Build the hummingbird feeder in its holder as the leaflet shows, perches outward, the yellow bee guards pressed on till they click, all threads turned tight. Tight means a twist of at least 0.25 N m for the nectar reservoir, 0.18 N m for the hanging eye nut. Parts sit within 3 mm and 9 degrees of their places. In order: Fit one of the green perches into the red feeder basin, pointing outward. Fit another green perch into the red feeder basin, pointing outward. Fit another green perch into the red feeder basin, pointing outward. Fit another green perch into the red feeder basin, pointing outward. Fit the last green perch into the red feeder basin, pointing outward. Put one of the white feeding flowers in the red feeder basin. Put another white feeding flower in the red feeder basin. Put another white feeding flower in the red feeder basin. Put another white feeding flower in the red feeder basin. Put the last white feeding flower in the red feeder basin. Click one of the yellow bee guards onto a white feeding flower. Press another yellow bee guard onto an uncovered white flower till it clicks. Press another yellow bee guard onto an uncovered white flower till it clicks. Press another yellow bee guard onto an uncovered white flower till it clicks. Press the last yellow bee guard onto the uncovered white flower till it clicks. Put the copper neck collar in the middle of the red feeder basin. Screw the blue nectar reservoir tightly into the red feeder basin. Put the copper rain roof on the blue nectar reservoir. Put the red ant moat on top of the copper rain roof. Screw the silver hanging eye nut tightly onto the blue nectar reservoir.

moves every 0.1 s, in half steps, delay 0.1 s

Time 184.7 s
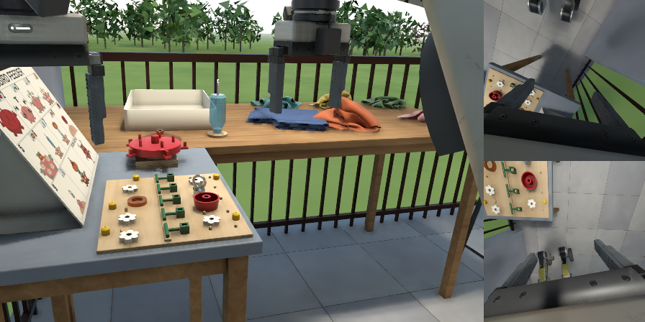C519 R527535402500600500586500551110e582501360 L449536343500600500414500449110e447496273

hold
B501500498
B503500492
B506500485
B509500477
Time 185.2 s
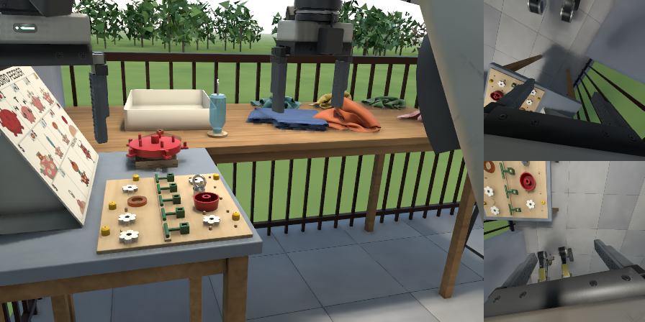C519 R529534403500600500587500550110e582501360 L450536345500600500413500450110e447496274

L501500502 B512500469
R503500501 B515499462
B517499455
B519499449
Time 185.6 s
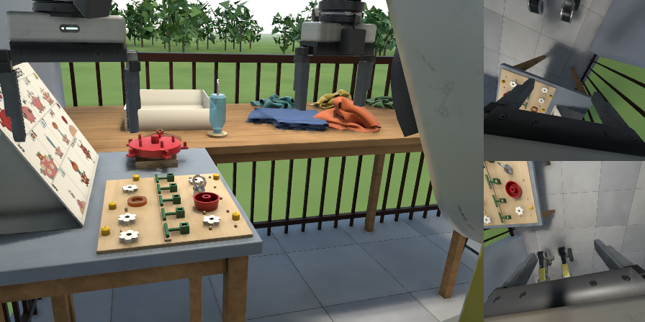C519 R540534409500600500591500541110e589501361 L456536359500600500409500459110e446496287

B522499443
L501500502 B524499437
R501502502 B526498432
B527498428
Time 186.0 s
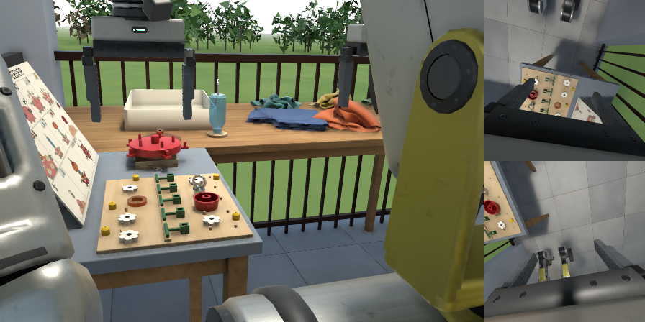C519 R562535416500600500597500524110e600501360 L470536383500600500403500476110e447496312

B529498425
B530498422
B531498419
R502500499 B531498417
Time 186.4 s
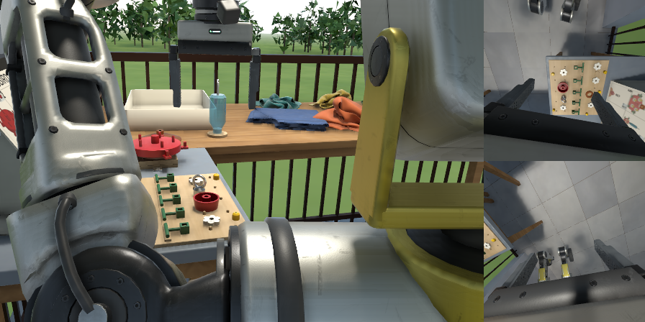C519 R591535420500600500600500501110e615501357 L494536409500600500400500499110e455496345

B532497416
B532497417
B532498418
B531498419
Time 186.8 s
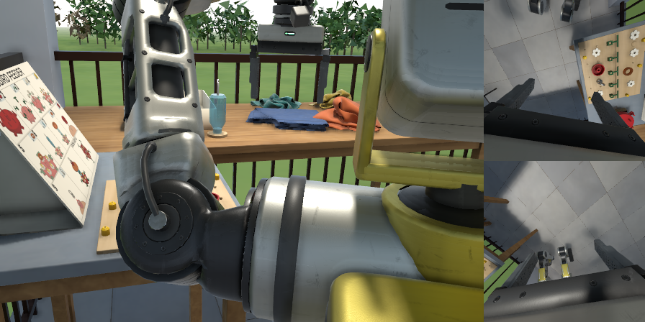C519 R624535417500600500597500476110e631501349 L526536430500600500403500524110e473496378

L500500500 B530498420
B529498423
B528498427
B526498431
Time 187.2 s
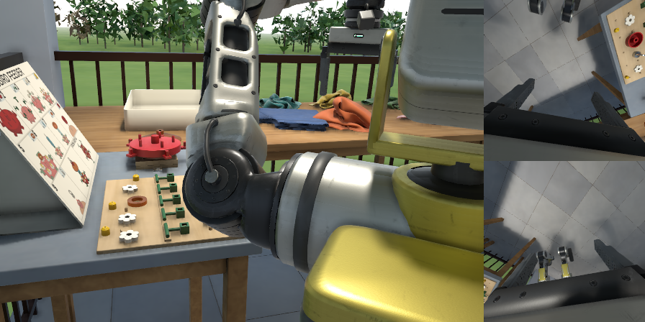C519 R652535406500600500589500454110e643501338 L561536442500600500411500546110e497496404

B525498436
B523499441
B520499447
R498500501 L497500499 B517499453
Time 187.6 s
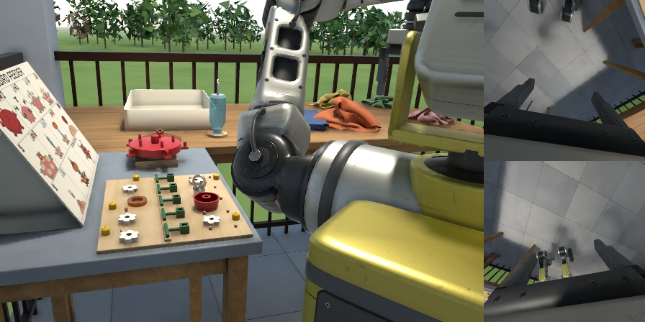C519 R672535393500600500579500438110e651501328 L590536446500600500422500562110e521496421

B515499460
B513500467
B510500475
R498498501 L498500501 B507500482
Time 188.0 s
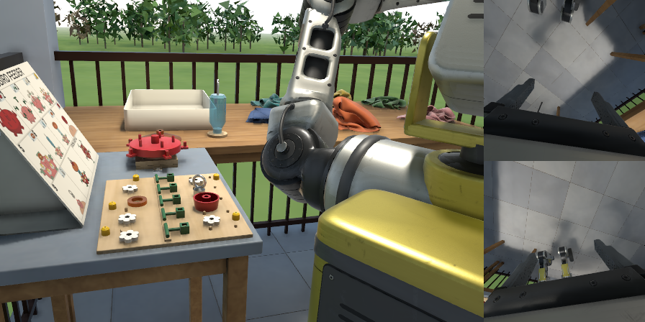C519 R683535383500600500571500429110e655501320 L607536445500600500429500571110e537496429

R499498503 B504500490
R499500503 L498500501
hold
hold
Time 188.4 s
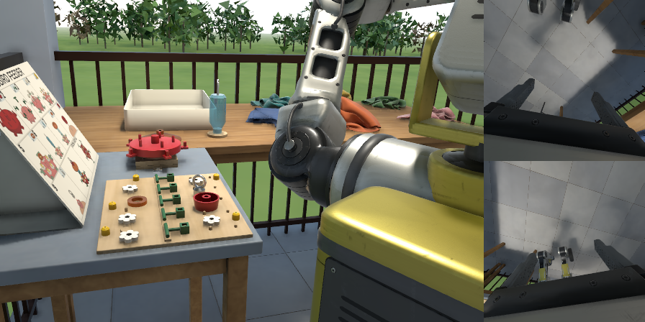C519 R685535381500600500569500428110e656501319 L610536445500600500431500572110e542496431

hold
hold
B503500502
B508500508
B515500515
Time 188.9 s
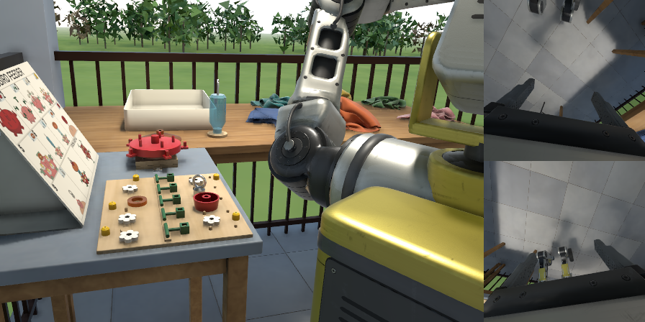C519 R685534382500600500569500428110e656501319 L610535445500600500431500572110e541496431

B522500522
R499502503 B530501528
L499502503 B536501534
L499502503 B542502539
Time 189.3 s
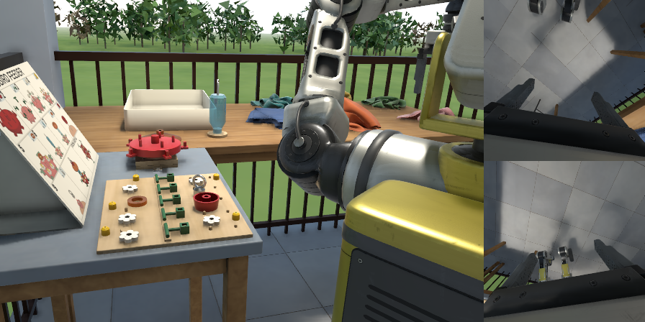C519 R689535399500600500574500433110e663501332 L609535456500600500426500567110e542496436

B547502544
B552502550
R501500502 B556503555
R499500503 L498500501 B560503558
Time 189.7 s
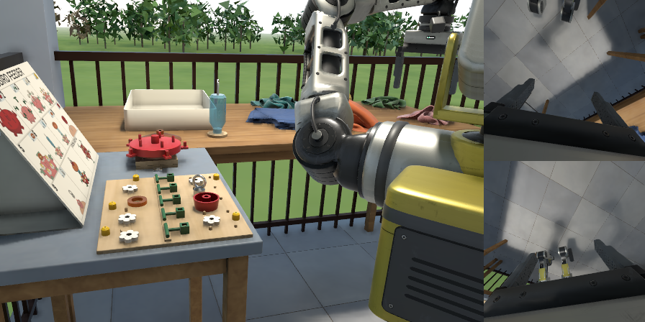C519 R692535433500600500583500444110e676501361 L606536478500600500417500556110e541496449

B564504561
B567504565
B570504567
B571504569
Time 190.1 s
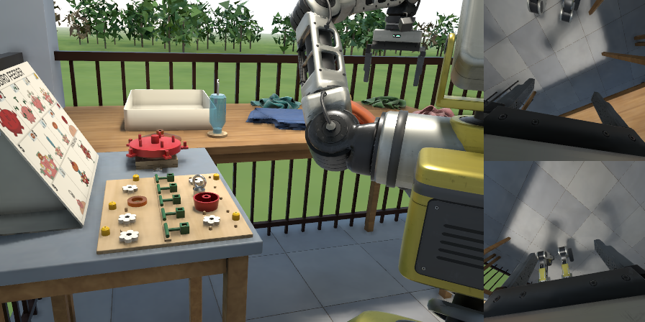C519 R689535479500600500592500461110e686501404 L595536507500600500408500539110e538496465

B572505569
B573505570
B572505569
B571505568
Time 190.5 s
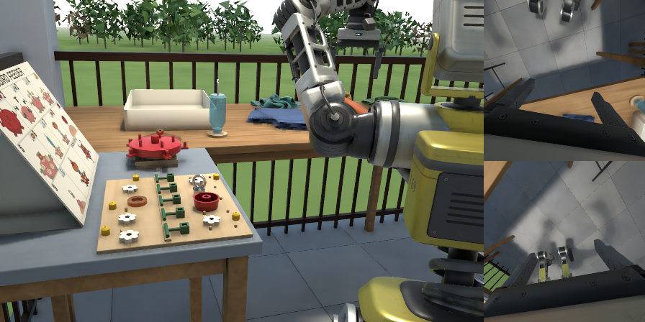C519 R676535528500600500598500481110e689501454 L578536536500600500402500519110e531496482

B569504567
B567504565
B564503561
B560503558
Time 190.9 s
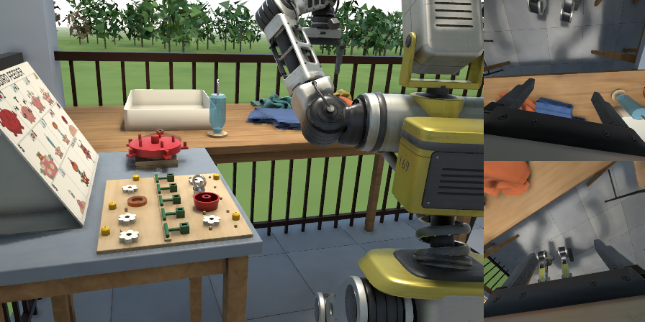C519 R654535571500600500600500501110e681501501 L557536559500600500400500499110e521496497

B556503554
B551503549
B546502544
B540501539
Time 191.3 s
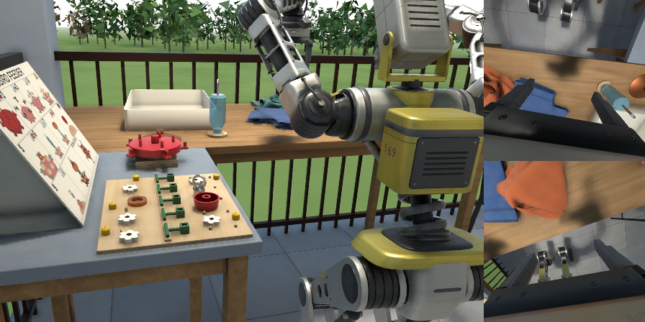C519 R631535601500600500599500517110e668501538 L537536574500600500401500483110e511496508

R502498499 B535501533
B528501527
B522500521
L502500499 B515500515
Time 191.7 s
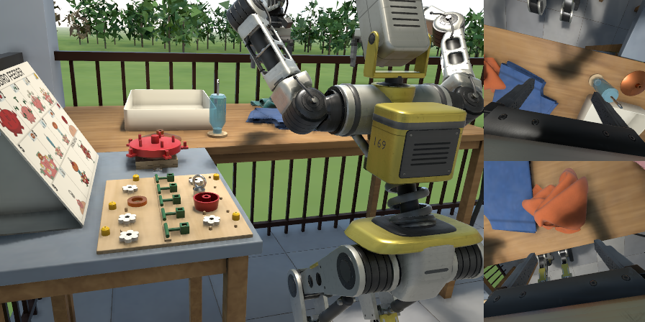C519 R615535617500600500596500526110e657501560 L524536582500600500403500474110e503496514

R503500498 L503500501 B508500508
B502500504
L502498499 B501500507
B503500515
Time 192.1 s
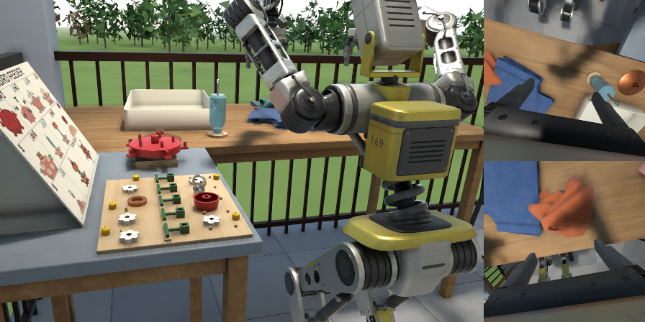C519 R611535620500600500596500529110e654501566 L521536583500600500404500471110e501496515

B506500525
B509500534
R498500501 L499500498 B510500542
B512500548
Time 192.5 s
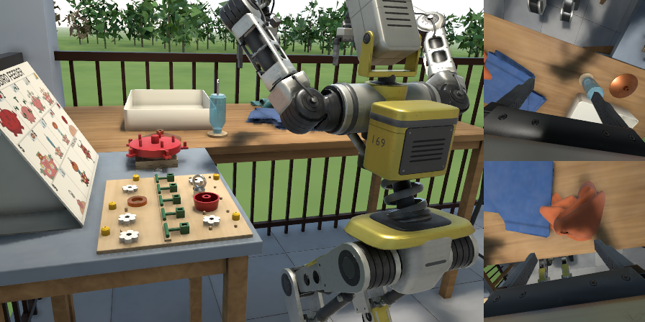C519 R599535624500600500593500536110e647501572 L512536579500600500407500464110e499496511

R497500499 B513501555
B515501561
L497500499 B516501567
B517501572
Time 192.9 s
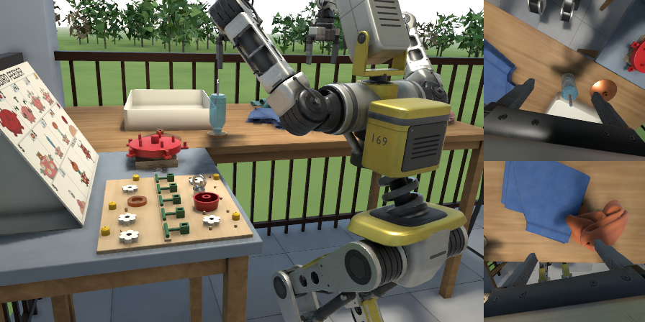C519 R572535628500600500585500552110e630501584 L494536568500600500415500448110e493496500

B517501576
B518501579
B519502581
B519502582
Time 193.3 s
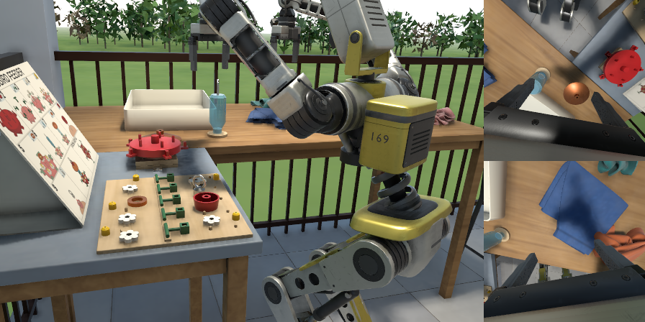C519 R536535626500600500571500570110e603501596 L474536550500600500429500430110e489496483

R497500499 B519502582
B519501582
B519501580
B518501578
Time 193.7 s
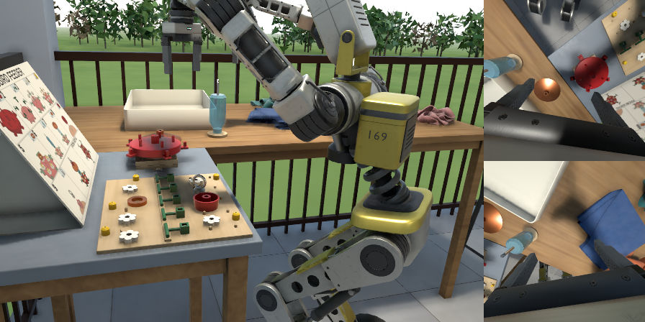C519 R499535614500600500552500586110e571501602 L458536525500600500448500414110e489496464

B518501575
B517501571
B515501566
R503500501 B514501560
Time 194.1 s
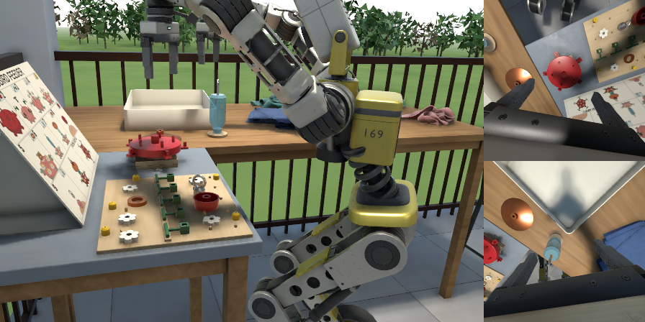C519 R469535597500600500531500595110e541501601 L449536501500600500469500405110e493496448

B513501554
B511501547
B509500540
B507500532
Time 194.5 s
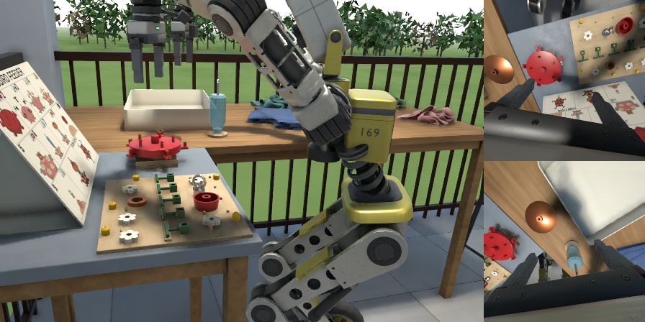C519 R451535580500600500516500599110e521501595 L446536482500600500484500401110e498496436

R501500502 L501500502 B505500523
R501500502 L501500502 B504500514
R502500503 L499500503 B502500506
hold
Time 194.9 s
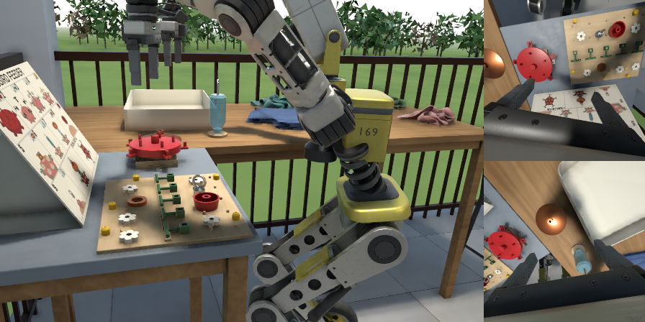C519 R445535573500600500510500600110e512501592 L446536475500600500490500400110e501496432

hold
hold
L500500500
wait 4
Re501494504 L500502500e499494496
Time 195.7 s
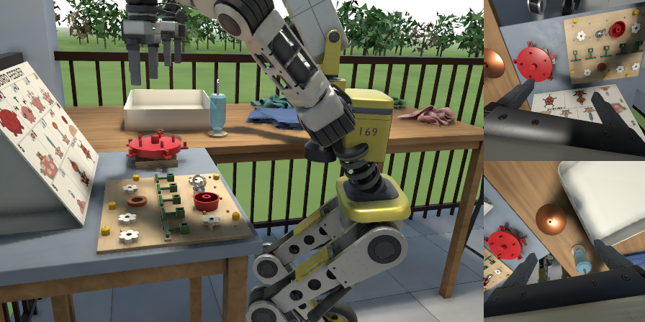C519 R445535574500600500510500600110e512501592 L446536476500600500490500400110e501496432

R500502500 Le498490494
Re501486509 Le498486494
Re501484509 Le498486494
Re502482511 Le497482492
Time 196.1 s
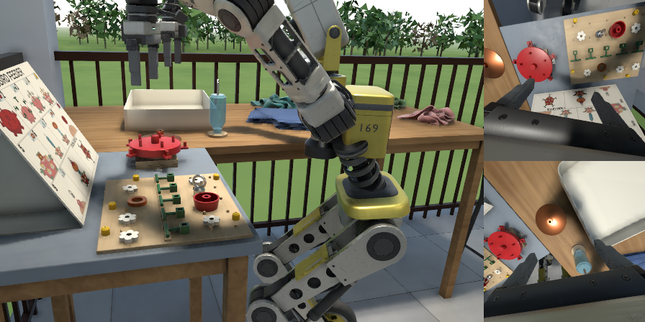C519 R445535574500600500510500600110e512499594 L446536476500600500490500400110e501494431

Re502480513 Le497480492
Re502476513 Le496476491
Re502474513 Le496474491
Re502472513 Le496472491
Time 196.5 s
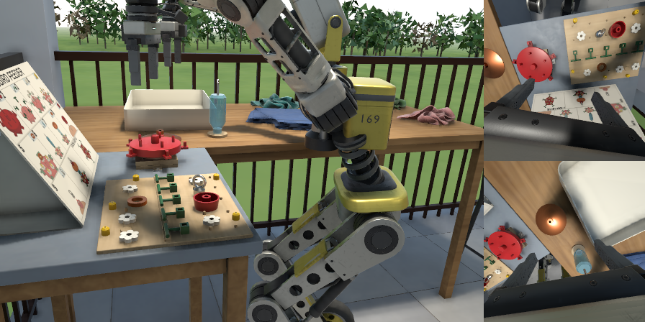C519 R445535574500600500510500600110e512494596 L446536476500600500490500400110e500490429

Re500472514 Le495472492
Re500470514 Le493470490
Re499470513 Le493470490
Re498470511 Le493470493
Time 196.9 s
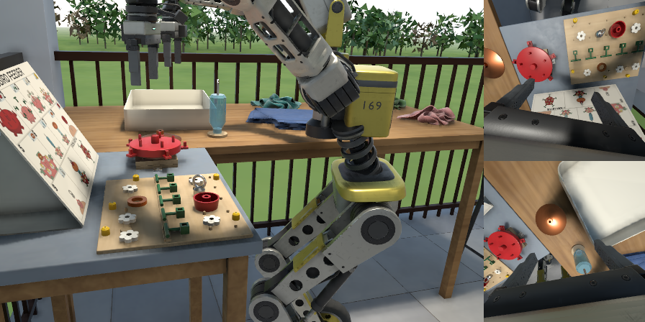C519 R445535574500600500510500600110e512488599 L446536476500600500490500400110e499484427

Re498470511 L500502500e494470494
Re498470511 Le494470494
Re497472509 Le491470494
Re497472509 Le491470494
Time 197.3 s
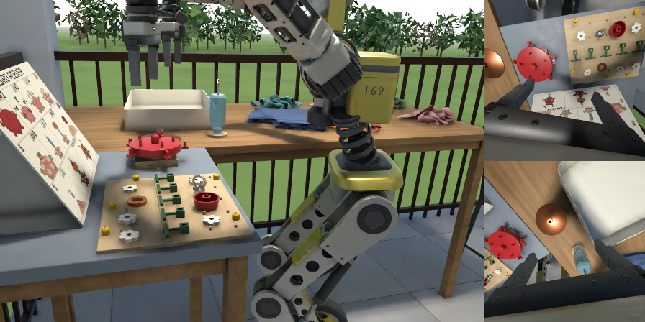C519 R445535574500600500510500600110e512482601 L446536476500600500490500401110e498477426

Re496470508 Le492470496
Re496472508 Le491470497
Re496472508 L500500500e491470497
Re494470506 Le492470498
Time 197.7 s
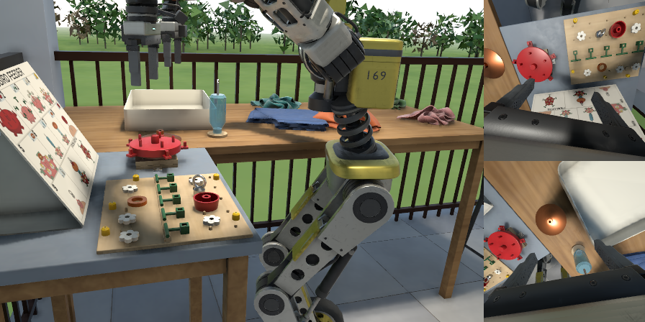C519 R445535574500600500510500599110e511475603 L446536476500600500490500401110e496470425

Re493470504 Le492470498
Re493472504 Le490472499
Re493472504 Le490472499
Re493474504 Le491472501
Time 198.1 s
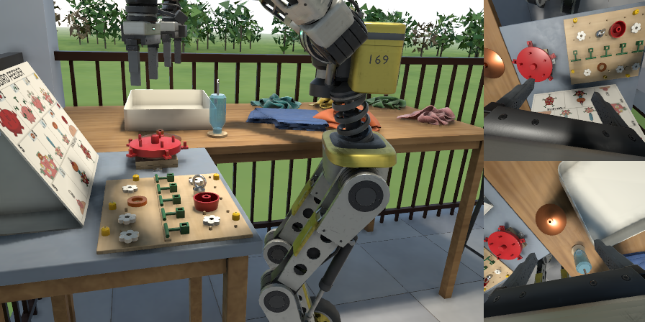C519 R445535574500600500510500599110e510469604 L446536476500600500490500401110e494464425

Re495478503 L500498500e493476500
Re496482501 Le494482502
Re496486501 Le496486501
R500498500e497488502 Le496488501
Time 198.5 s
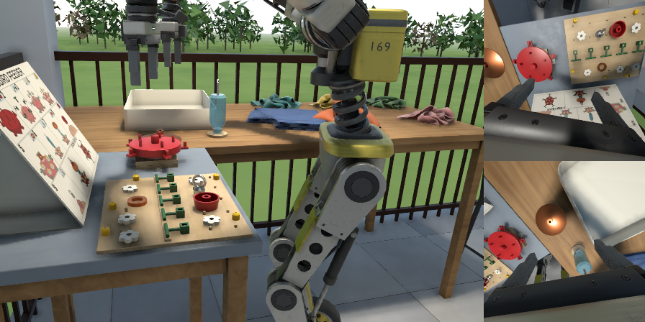C519 R445535574500600500510500599110e508464605 L446536476500600500490500400110e492459425

Re498490501 L500498500
R500498500
hold
hold
hold
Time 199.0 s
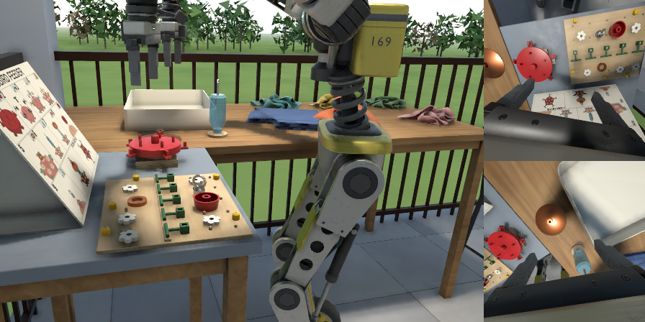C519 R445535574500600500510500600110e508462605 L446536476500600500490500401110e491457425

R523496502e514500522 L505518497500496500500e495510489
R548494507e533504543 L513540491500490500500e490526478
R574490514e552516564 L522564486500484500500e488548467
R595488517500500500466e566528574 L525580484500482500460e486566461
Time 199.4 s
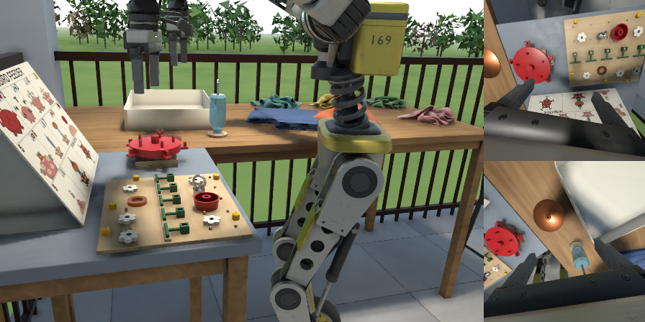C519 R452534575500600500510500600110e511463609 L448542474500600500495500400110e490460423

R603486518e577524569 L528592481500478500460e487578458
R603488518e578516557 L530598480500476500460e492580462
R589494516 L531600477500476500460e497576466
R570502512 L529598479500478500463e498570475
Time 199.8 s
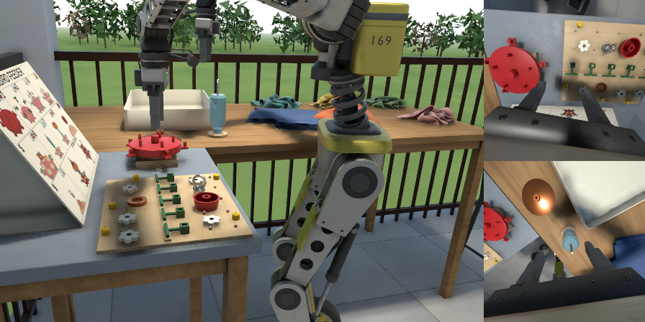C519 R474531579499600500510500600076e527467624 L454562470500600499512499401055e488476415

R540520507e525532524 L528592481500480500500
R519532504 L525584484501482502500e503558483
R507524503 L517566489500488500500
R502508499 L507544496500494500500
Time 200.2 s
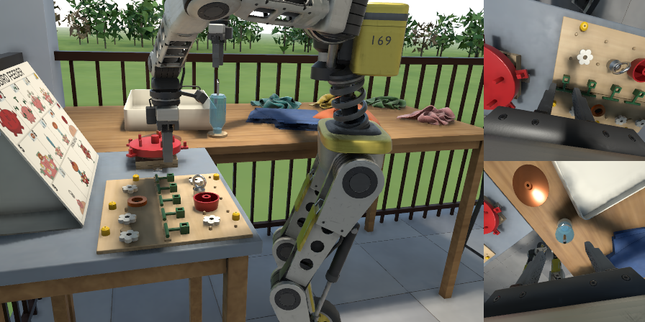C519 R481536580500600500510500600076e534473629 L460582466500600500526500403032e487490410

L502522499
R500500500
hold
hold
hold
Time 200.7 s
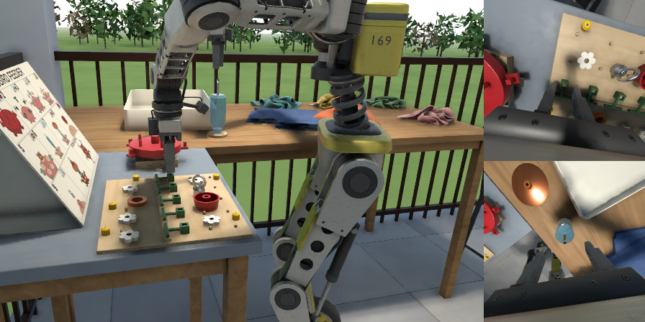C519 R481536580500600500510500600076e533473629 L460586466500600500527500404032e487493411

L500512500
L500526500
L500530500
L500524500
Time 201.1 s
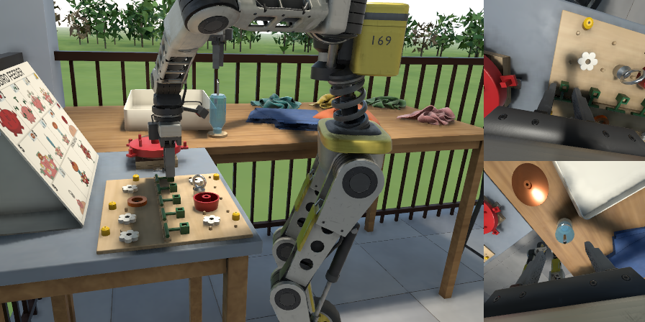C519 R481536580500600500510500600076e533473629 L460589466500600500527500404032e487495411

L499514498
L500506500
hold
hold
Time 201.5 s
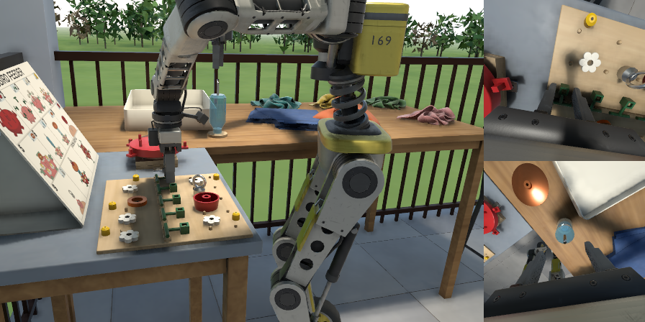C519 R481536580500600500510500600076e533473629 L460592466500600500527500404032e486497412

L500498500500500500468
hold
hold
hold
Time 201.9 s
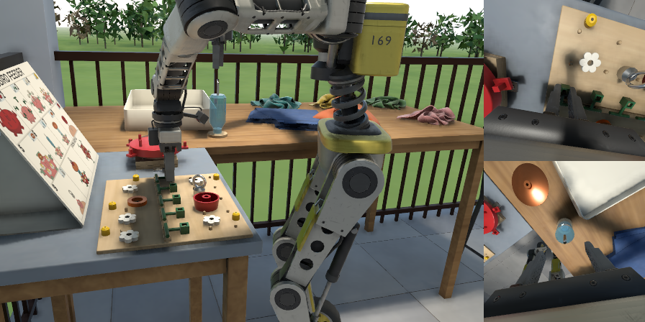C519 R481536580500600500510500600076e533473629 L460592466500600500527500404015e486497412

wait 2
L500476500
L497452502500498500500
L485442510500492500500
L473448520500484500500
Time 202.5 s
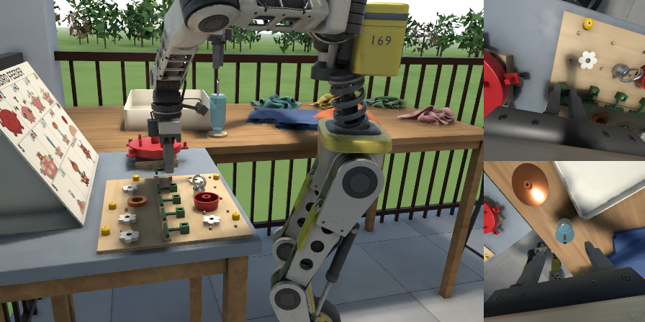C519 R481536580500600500510500600076e533473629 L459585466500600500529500404015e487494411

L450460540500470500500
L431472555500458500500
L416474565500450500500
L411474568500446500500e463502586
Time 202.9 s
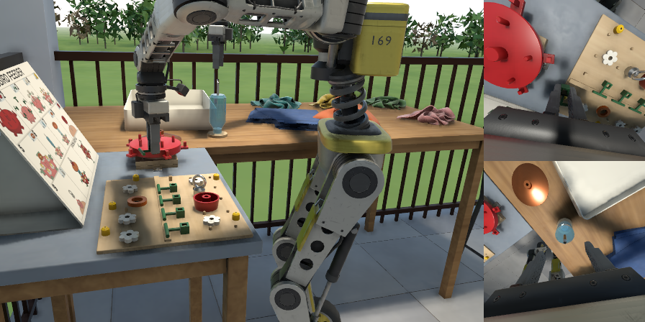C519 R481536580500600500510500600076e533473629 L447577476500600500552499414015e483492418

L423478561501452502500e470500582
L438488548501462502500
L461512528501476502500
L482532512500490500500
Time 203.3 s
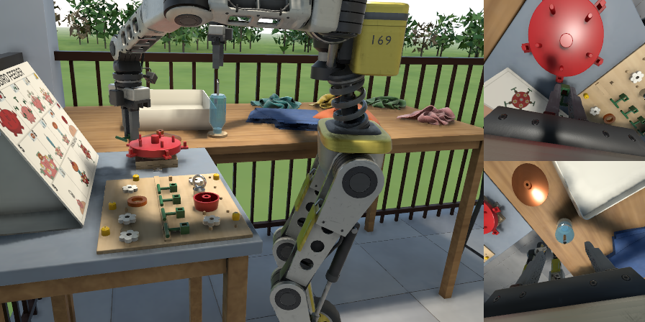C519 R481536580500600500510500600076e533473629 L432573487501600500577500436015e476492435

L493526504
L498510501499500503500
hold
L501498497500500500500
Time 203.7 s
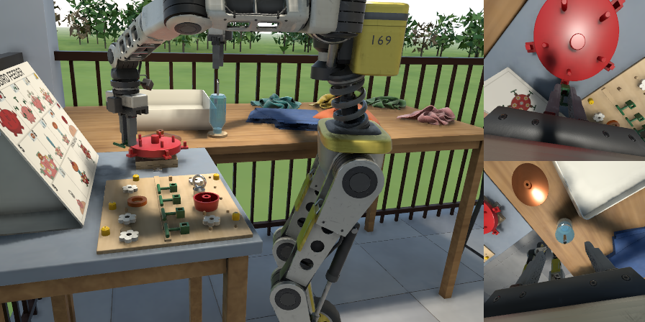C519 R481536580500600500510500600076e533473629 L430578488500600500578500437015e475496439

hold
L500500500
L501504502
L503510501
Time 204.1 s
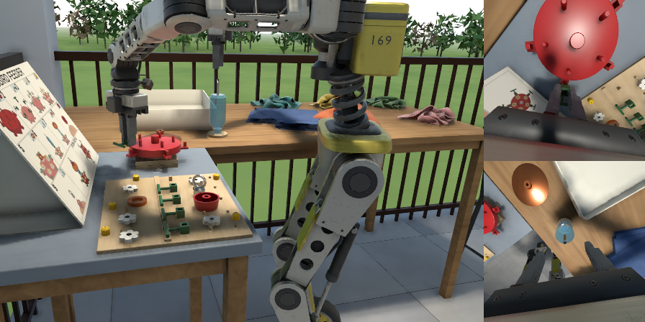C519 R481536580500600500510500600076e533473629 L430578488500600500578500438015e475496439

L502516499
L500520500
L500522500
L500520500
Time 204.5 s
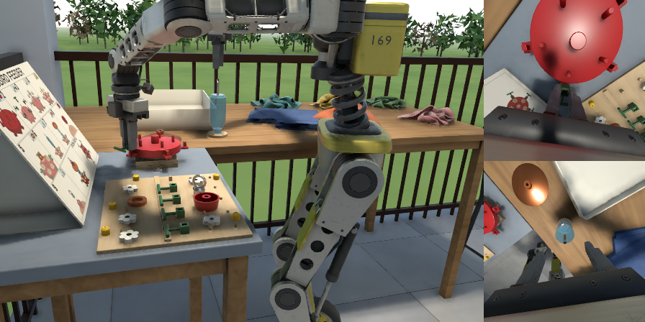C519 R481536580500600500510500600076e533473629 L431581488500600500578500437015e475497439

L500512500
hold
hold
hold
L500500500500500500514
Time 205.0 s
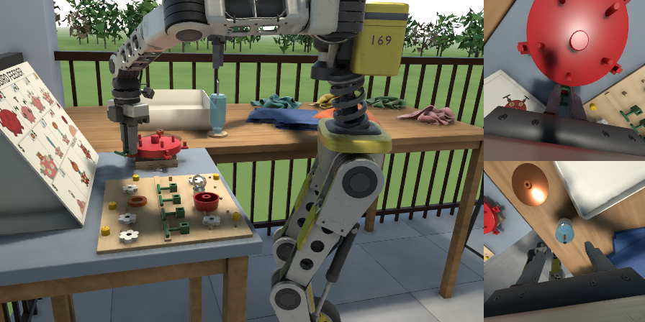C519 R481536580500600500510500600076e533473629 L431583488500600500578500437015e475499440

hold
hold
hold
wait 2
L501478497
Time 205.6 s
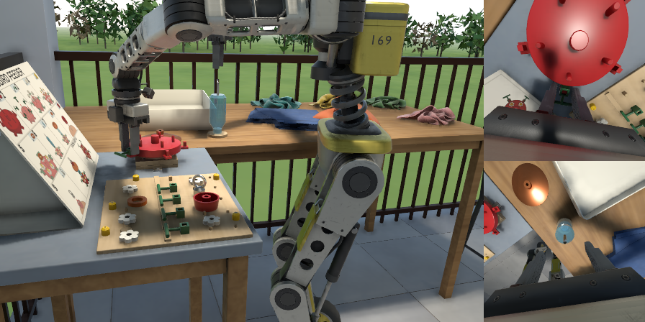C519 R481536580500600500510500600076e533473629 L431583488500600500578500437029e475499440

L506456491500502500500
L521448474500512500500
L540458455500522500503
L555480438500530500500
